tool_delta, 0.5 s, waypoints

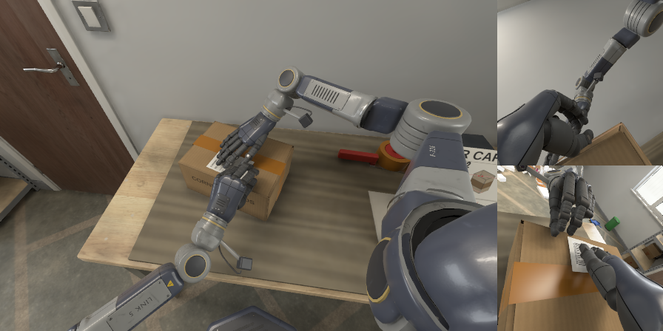R 13 496 451, -4 100 0, -87 -3 -49, 31, tips 56 103 74, 27 143 97, 4 155 100, -18 143 99, -39 123 85. L 7 450 342, 46 36 82, -16 93 -32, 10, tips 22 -36 123, 23 -61 125, 6 -61 125, -10 -40 66, -21 -39 59. Base. Head -20 50. Camera 625, 0 76 64, 100 0 0

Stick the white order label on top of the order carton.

R498492515512502502485t499500500i497494506m497478520r498496504l500500500 L496503506500500500503t493503501i500500500m500500500r500500500l500500500 B500500500 E499500
